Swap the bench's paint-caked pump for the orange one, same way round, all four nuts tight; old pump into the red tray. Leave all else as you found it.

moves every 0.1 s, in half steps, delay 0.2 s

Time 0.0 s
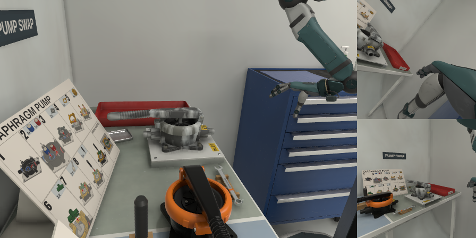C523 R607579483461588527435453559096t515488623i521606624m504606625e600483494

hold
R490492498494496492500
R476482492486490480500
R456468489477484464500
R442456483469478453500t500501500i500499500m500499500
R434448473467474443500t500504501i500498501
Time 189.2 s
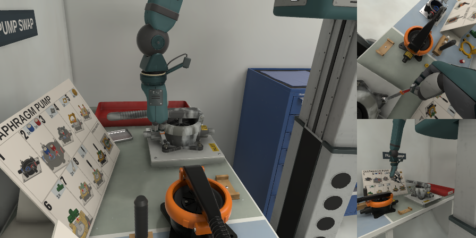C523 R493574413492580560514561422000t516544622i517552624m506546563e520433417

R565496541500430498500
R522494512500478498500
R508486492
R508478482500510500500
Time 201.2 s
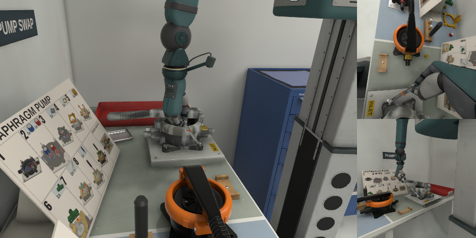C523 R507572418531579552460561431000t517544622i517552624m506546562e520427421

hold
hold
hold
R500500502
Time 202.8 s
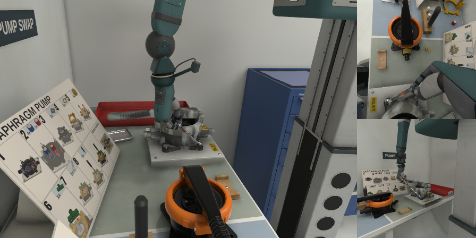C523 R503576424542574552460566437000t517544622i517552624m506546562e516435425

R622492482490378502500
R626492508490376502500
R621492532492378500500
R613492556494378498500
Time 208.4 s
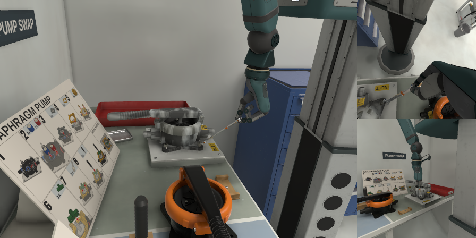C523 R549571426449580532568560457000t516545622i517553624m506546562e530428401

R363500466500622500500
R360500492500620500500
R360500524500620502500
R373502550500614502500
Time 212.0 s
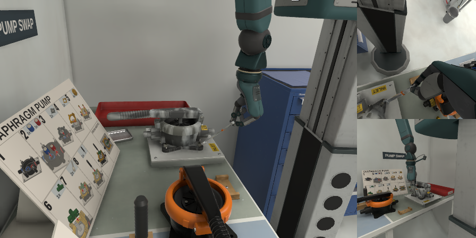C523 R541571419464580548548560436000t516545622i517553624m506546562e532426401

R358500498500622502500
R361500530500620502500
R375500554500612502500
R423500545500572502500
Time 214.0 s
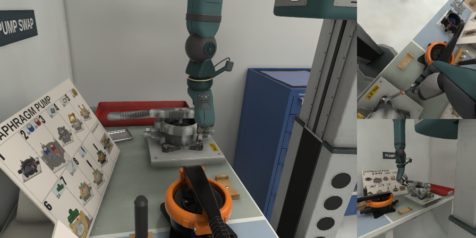C523 R520576417497578562512562422000t516545622i517553624m506546562e523430412

R605496574496380498500
R582494591498386496500
R558494597496396496500
R537496575496424498500
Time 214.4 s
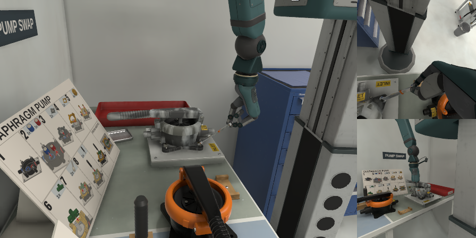C523 R545575428449581529573559464000t516545622i517553624m506546562e527430405

R517496534
R510490500500494500500
R516480490
R512480474502522502500
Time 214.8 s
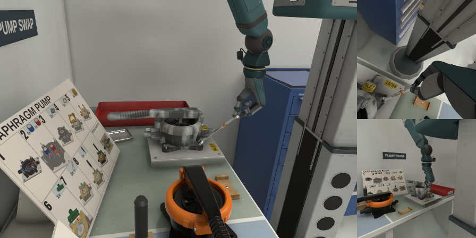C523 R551574440443582504582558497000t516544622i517553624m506546562e518437418

R495490446500558506500
R473500418498588508500
R444502405498606506500
R412502410500616502500
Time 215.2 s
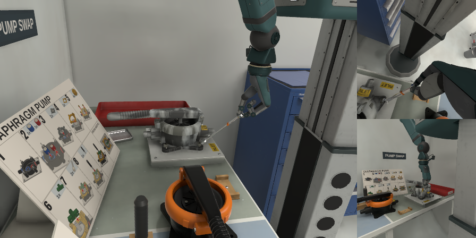C523 R552571434443581515579559482000t516544622i517553624m506546562e525432407

R387500428500620500500
R371498450500620500500
R362500474500622500500
R358500500500622500500
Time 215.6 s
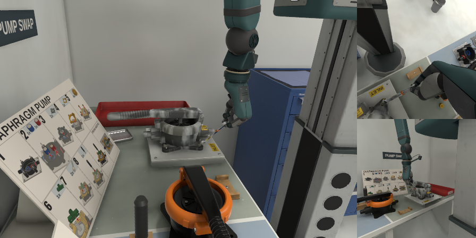C523 R534571417475580555533560427000t516544622i517553624m506546562e531424403

R363500530500620502500
R375500556500612502500
R423500545500572502500
hold
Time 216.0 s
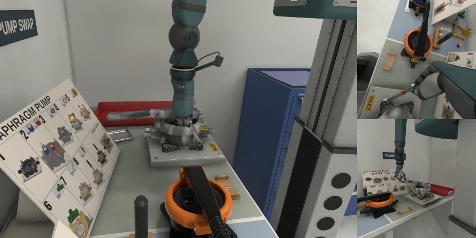C523 R507571418526580555466561428000t516544622i517553624m506546562e521426418

R502500500500502502500
hold
hold
hold
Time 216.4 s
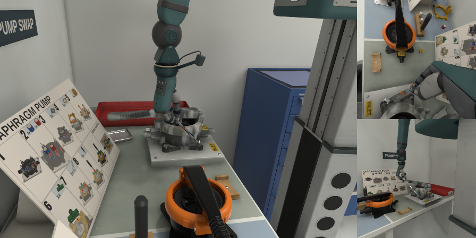C523 R502571422537580548451560437000t516544622i517553624m506546562e518428426

R490516508504500490500
R486530514506498480500
R490534516506498484500
R506524510502492494500
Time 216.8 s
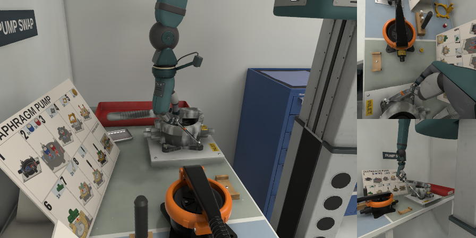C523 R500573423540577549454563438000t516544622i517553624m506546562e517429426

R546506479496452502500
R587492454492406504500
R615490450492382504500
R626492472492378504500
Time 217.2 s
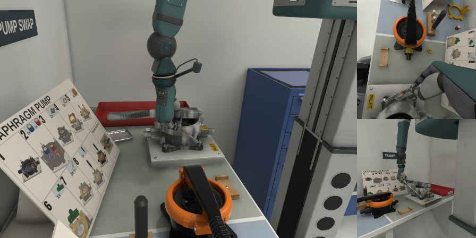C523 R505577423531576557472565429000t516544622i517553624m506546562e516435425

R628492498492378504500
R626492524494378502500
R621496550496378500500
R607496574498378498500
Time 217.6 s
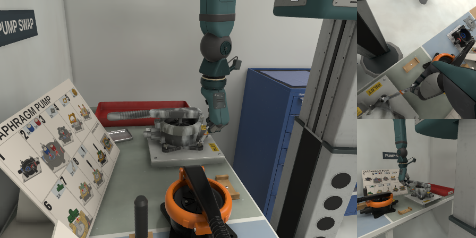C523 R529575418476580556536560429000t516544622i517553624m506546562e525428409

R586496589498386498500
R562496597498396498500
R537496575498424498500
R517496534
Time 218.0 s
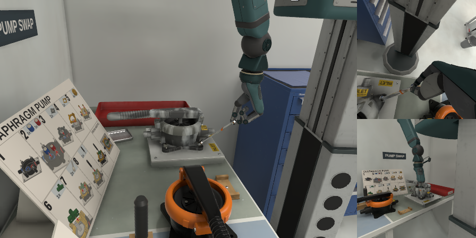C523 R548574432444581519578559478000t516544622i517553624m506546562e525432406

R508488502500494498500
R514480492
R512480476500522502500
R493492444500558506500
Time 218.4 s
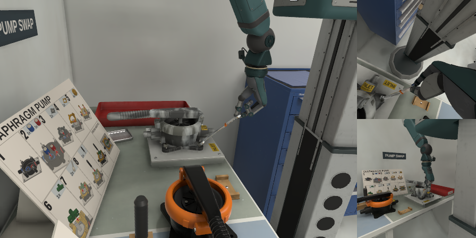C523 R552572438443582505582557496000t516544622i517553624m506546562e519436416

R469498417498588506500
R442502403498606506500
R410500412498616502500
R383500428500620500500
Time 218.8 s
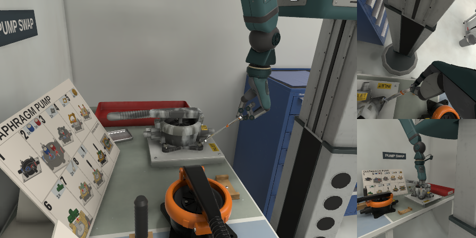C523 R549571427448580529570560462000t516544622i517553624m506546562e529430403

R369500450500620500500
R362500474500620500500
R358500502500620500500
R359500534500620500500
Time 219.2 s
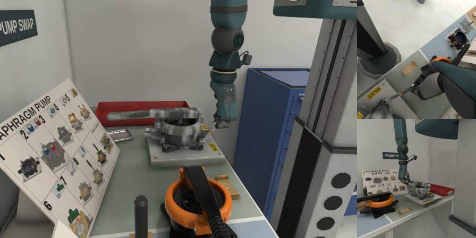C523 R527571415488580559517560422000t516544622i517553624m506546562e529423406

R377502558500612502500
R425500545500572502500
R474500520500528502500
hold
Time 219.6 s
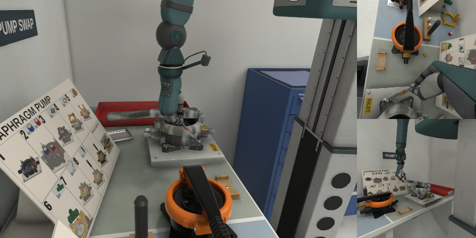C523 R502571422535579550455561434000t516544622i517553624m506546562e519427423

hold
hold
hold
hold
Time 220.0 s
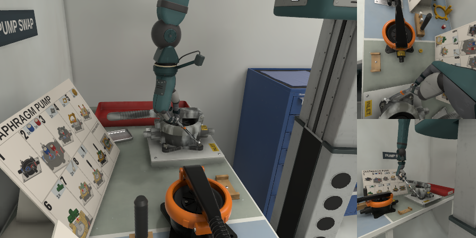C523 R501571422537580548452560437000t516544622i517553624m506546562e518428426

hold
hold
hold
hold
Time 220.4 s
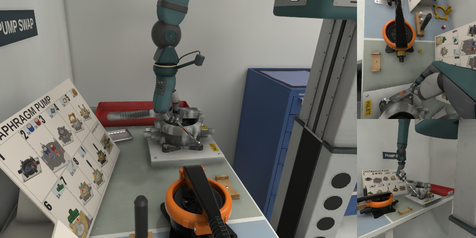C523 R501571422536580548452560436000t516544622i517553624m506546562e518428426

R492514508504500490500
R486530516506498480500
R492532520504498484500
R508524510502492494500
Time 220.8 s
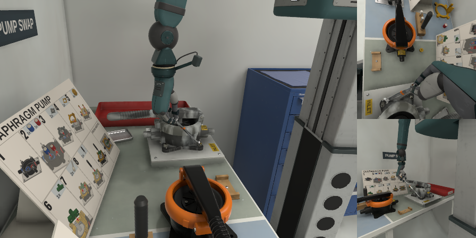C523 R500573424540577549455563437000t516544622i517553624m506546562e517429426

R548506477496452502500
R589492452492408506500
R617490450492384506500
R625490470492378504500
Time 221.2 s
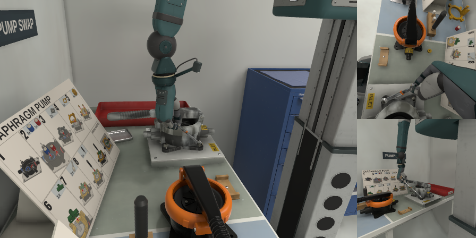C523 R502577424536576555466565432000t516544622i517553624m506546562e516434425

R628492496494376502500
R628494526494376502500
R621496550496378500500
R607498572498380498500
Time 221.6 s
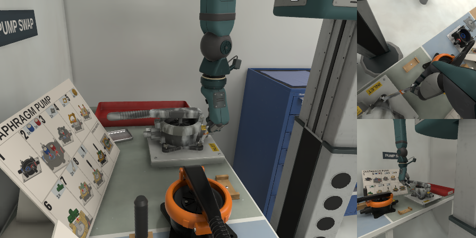C523 R528575418476580556536560429000t516544622i517553624m506546562e525428409

R586498589498388498500
R562498597498396498500
R537496575498424498500
R517494532500466498500
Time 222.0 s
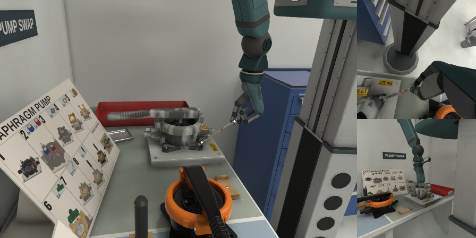C523 R548574432444581518578559478000t516544622i517553624m506546562e525432406

R510488500
R516482490502502500500
R510482474500524502500
R491490444498560506500
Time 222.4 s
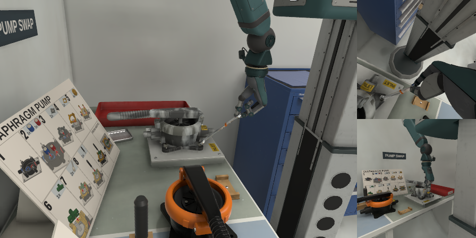C523 R552572438442582504582558497000t516544622i517553624m506546562e519436415

R464498415498590506500
R436500403498608504500
R404500408500618502500
R381500430500620500500
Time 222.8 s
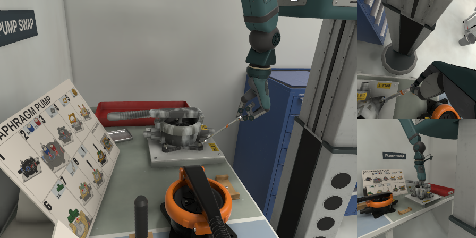C523 R549571426448580530570560461000t516544622i517553624m506546562e529430402

R367500456500620500500
R360500480500620500500
R356500509500620500500
R363500540500620502500
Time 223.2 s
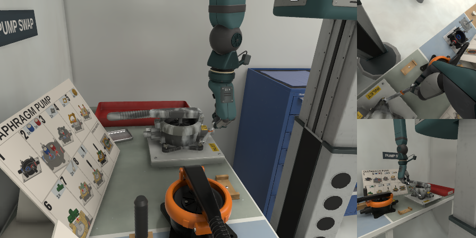C523 R529571415482580558524560424000t516544622i517553624m506546562e529423406

R383500560500608502500
R433500545500566502500
R478500518500524502500
hold
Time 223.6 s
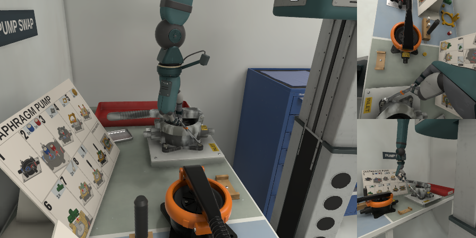C523 R501571422535580550455561434000t516544622i517553624m506546562e519427424

hold
hold
R498502504500500498500
R494514506504498490500
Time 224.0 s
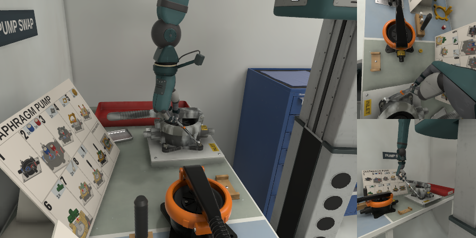C523 R501571423536580548452560436000t516544622i517553624m506546562e518427426

R492528512506496482500
R496530518504498486500
R508524510502492494500
R548506477496452502500
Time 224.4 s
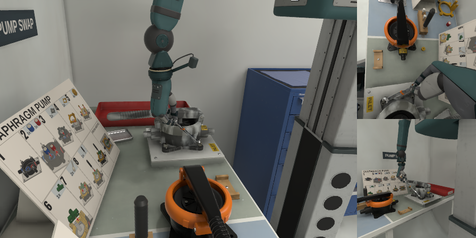C523 R500574424540576550457564437000t516544622i517553624m506546562e516432427

R587494450494408504500
R617488450492384506500
R628492472492378506500
R628494498494378504500
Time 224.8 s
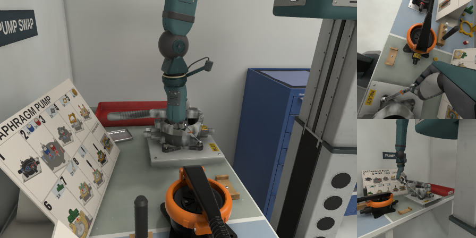C523 R510576420517577561488563423000t516544622i517553624m506546562e518432421

R622494524496380500500
R617496548498380498500
R605498570498382498500
R588496588498386498500
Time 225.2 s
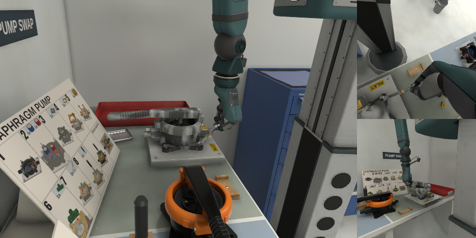C523 R534574420464580548551560438000t516544622i517553624m506546562e527427406

R564496597498396498500
R537496573498426498500
R515496530
R510490498500496500500
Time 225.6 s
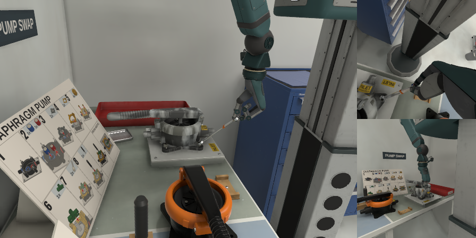C523 R549574435443581513580558485000t516544622i517553624m506546562e522434411

R516480490
R510480472500526502500
R487490438500564504500
R462500413498592506500
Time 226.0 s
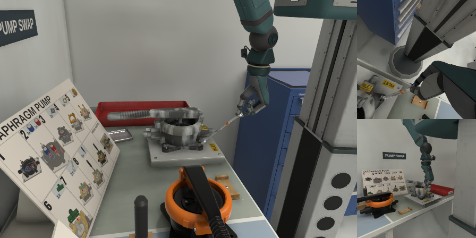C523 R553571437442581506581558494000t516544622i517553624m506546562e520435414

R432500405498608504500
R402500414500616502500
R377500434500620500500
R365500458500620500500
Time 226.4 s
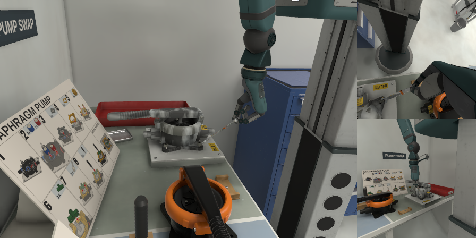C523 R543570421456580541558560445000t516544622i517553624m506546562e531426401

R358500484500620500500t502526486i506474485
R358500514500620500500
R363500546500620500500
R389500562500604502500
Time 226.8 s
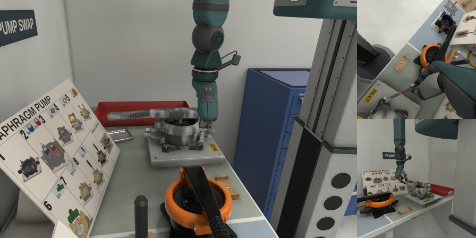C523 R517571415503580560497561420000t516544622i517553624m506546562e526424411

R437500543500562502500
hold
R502500500500502502500
hold
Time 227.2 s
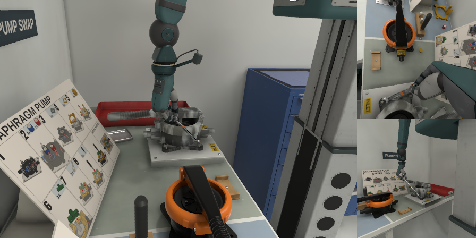C523 R500571424537579548453561436000t516544622i517553624m506546562e518427427

hold
R494514508502498492500
R490528512506498484500
R496530516504498486500
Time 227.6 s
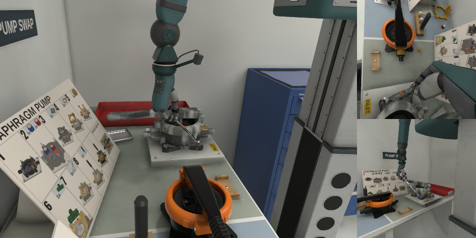C523 R500571424537580548452561436000t516544622i517553624m506546562e517427427

R508524508502492494500
R548508477498452502500
R587496450494408504500
R621492448494382504500
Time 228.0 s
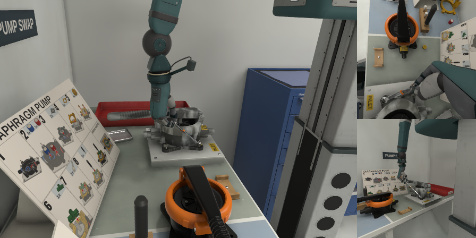C523 R500576426540576552461565435000t516544622i517553624m506546562e515434428

R629494470494378504500
R630494498494378502500
R630496526496376502500
R627498550498376500500
